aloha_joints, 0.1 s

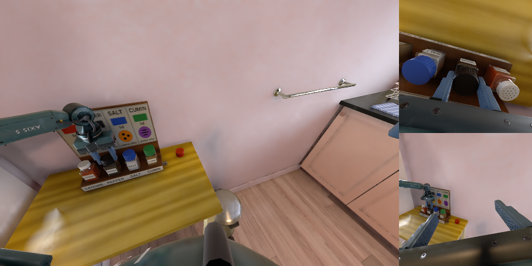R joints 29 39 48 142 -73 91 -7, 299 -256 1368, 67 74 -7, 72 -63 28, 110. L joints 99 72 -109 98 -89 79 -128, 437 414 1026, 0 0 -100, -46 89 0, 43. Torso joints 503. Base. Camera 115 8 1443, 78 8 -62, 10 -100 0
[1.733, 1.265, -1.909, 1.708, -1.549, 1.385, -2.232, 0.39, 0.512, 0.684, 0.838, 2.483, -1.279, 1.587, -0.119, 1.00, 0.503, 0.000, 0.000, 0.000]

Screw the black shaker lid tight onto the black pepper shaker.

[1.754, 1.261, -1.942, 1.707, -1.543, 1.373, -2.662, 0.30, 0.511, 0.684, 0.837, 2.483, -1.280, 1.587, -0.120, 1.00, 0.503, 0.000, 0.000, 0.000]
